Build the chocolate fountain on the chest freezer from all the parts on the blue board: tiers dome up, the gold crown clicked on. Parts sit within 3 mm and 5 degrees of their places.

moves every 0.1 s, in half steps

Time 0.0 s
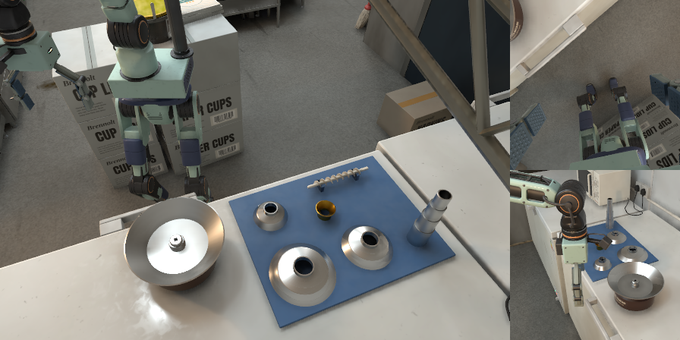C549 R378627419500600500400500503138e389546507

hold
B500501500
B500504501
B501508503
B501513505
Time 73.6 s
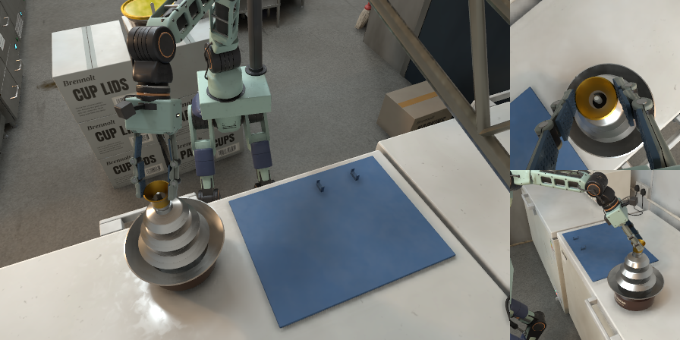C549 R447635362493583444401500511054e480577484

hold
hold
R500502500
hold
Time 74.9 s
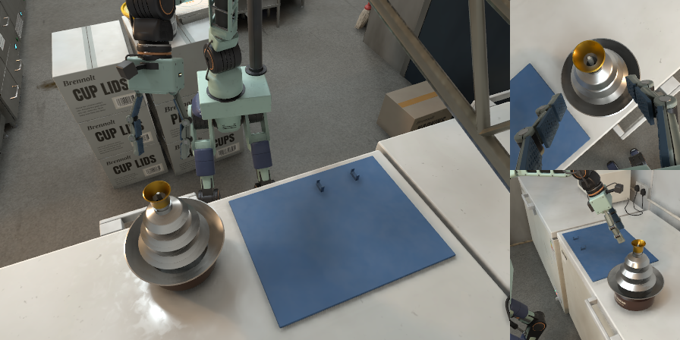C549 R449622382494589455401500512088e478572496

R507474541510500499500
R504486523
hold
R501502498503500499500
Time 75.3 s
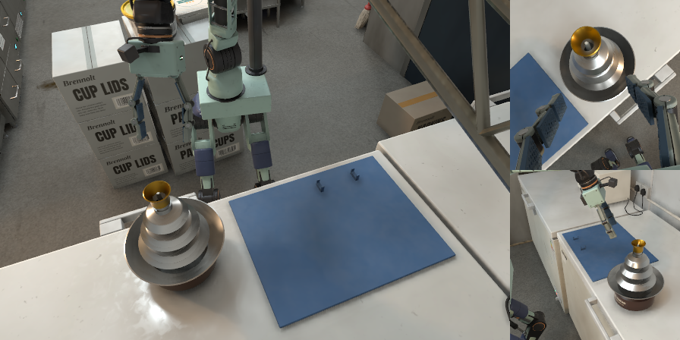C549 R450619387495591459401500512088e478571499

hold
hold
hold
hold
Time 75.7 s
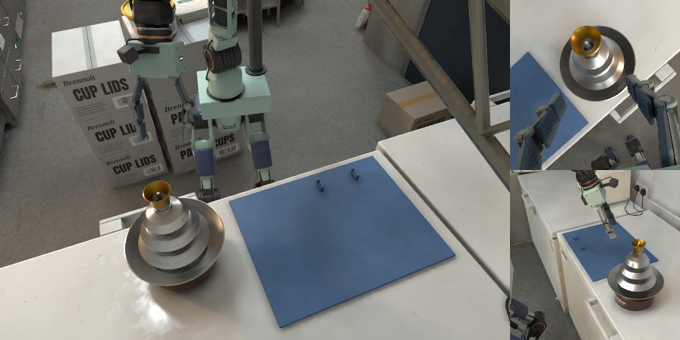C549 R450619387495591460401500512088e478571498

hold
hold
hold
hold
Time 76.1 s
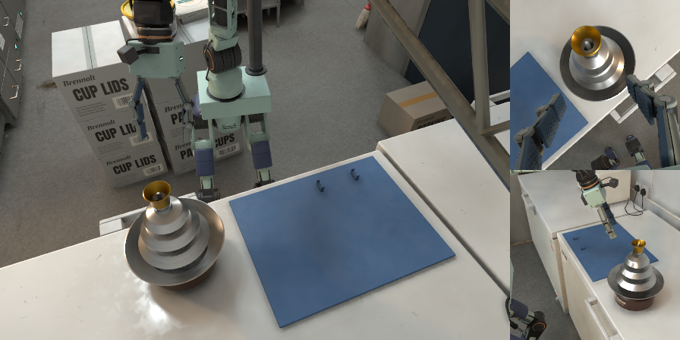C549 R450619387495591460401500512088e478571498

hold
hold
hold
hold
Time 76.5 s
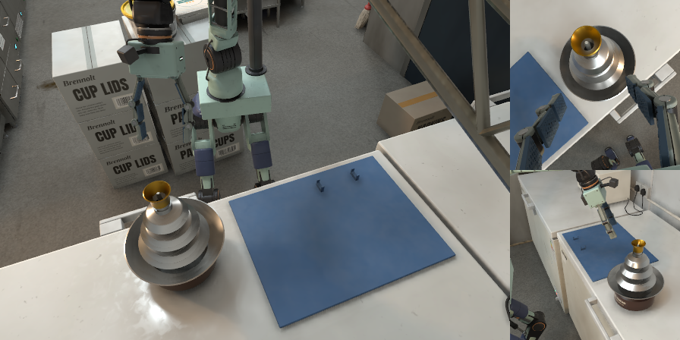C549 R450619387495591460401500512088e478571498

done
